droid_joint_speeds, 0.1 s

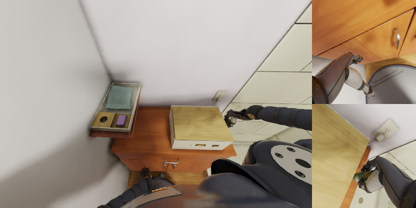R joints 68 100 -111 97 65 -26 41, 312 -610 937, -21 6 -98, 88 -43 -21, 29, tips 15 25 124, 22 69 126, 4 70 126, -13 63 121, -27 65 109. L joints 7 -4 -74 34 -27 -37 95, 240 -5 566, -26 0 -97, -97 0 26, 96, tips 15 12 123, 21 -106 124, 4 -106 125, -13 -107 122, -28 -104 102. Torso joints 854. Base. Head -19 49. Camera 124 -26 1562, 62 -21 -75, -32 -95 0

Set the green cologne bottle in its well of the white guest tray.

[0.05, 0.30, 0.41, 0.31, 0.25, -0.44, -0.32, 0.85, 0.000, 0.000, 0.000, 0.000, 0.000, 0.000, 0.000, 0.000, 0.000, 0.000, 0.000, 0.000, 0.000, 0.000, 0.000, 0.00, 0.00, 0.00, 0.00, 0.00, 0.00, 0.00, 0.00, 0.000, 0.000, 0.000, 0.000, 0.000, 0.000, 0.000, 0.000, 0.000, 0.000, 0.000, 0.000, 0.000, 0.000, 0.000, 0.000, 0.000, 0.000, 0.00, 0.00, 0.00]
